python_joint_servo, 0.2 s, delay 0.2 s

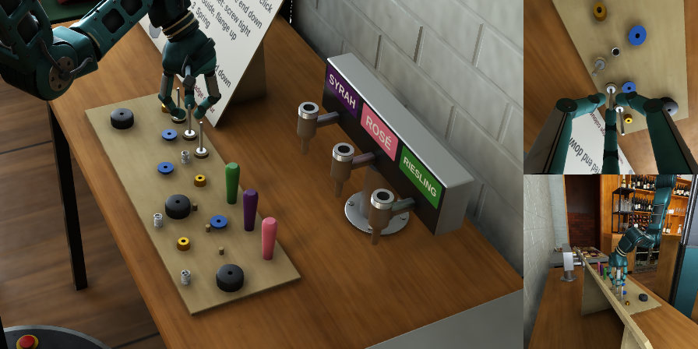R joints -75 14 87 -40 -94 -102, 247 357 73, 0 0 -100, -99 14 0, 18, tips 0 -17 153, 15 9 152, -15 8 153. Torso joints 777. Base. Camera 709 -799 1010, -20 72 -66, 95 30 4
arm.servo_j([-1.312, 0.242, 1.520, -0.695, -1.644, -1.781])
arm.gripper.move(0.018)
arm.move_thumb(0.000, -0.017, 0.153)
arm.move_index(0.015, 0.009, 0.152)
arm.move_middle(-0.015, 0.008, 0.153)
torso.move(0.777)
base.move(0.000, 0.000, 0.000)

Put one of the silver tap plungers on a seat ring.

arm.servo_j([-1.312, 0.242, 1.521, -0.695, -1.644, -1.781])
arm.gripper.move(0.005)
arm.move_thumb(0.000, -0.010, 0.153)
arm.move_index(0.010, 0.005, 0.153)
arm.move_middle(-0.010, 0.005, 0.153)
base.move(0.000, 0.000, 0.001)
